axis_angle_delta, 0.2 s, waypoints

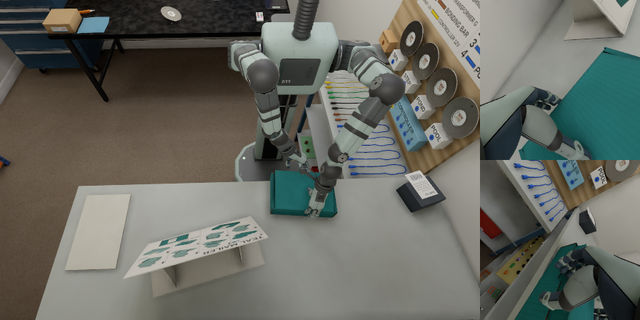R 376 19 937, 20 -3 -98, 10 99 -1, 44, tips 13 11 104, 18 68 106, 4 68 105, -11 68 102. L 536 52 935, -27 -6 -96, -95 15 26, 81, tips 13 13 102, 17 -80 106, 4 -90 105, -11 -90 102. Base. Camera 886 -222 1874, -50 0 -86, 0 100 0

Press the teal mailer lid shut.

right position: -1.3 0.0 1.8; rotation: 0.15 0.99 -0.06 4.4; gripper: 4.3; thumb: 0.1 0.1 0.0; index: 0.0 0.1 0.0; middle: 0.0 -0.2 0.0; ring: 0.0 0.0 0.1
left position: -0.1 0.1 -0.9; rotation: -0.17 -0.99 0.02 6.8; gripper: 6.8; thumb: -0.2 -0.8 0.2; index: 0.1 0.5 0.1; ring: 0.0 0.0 0.0
base: 0.0 0.1 0.0
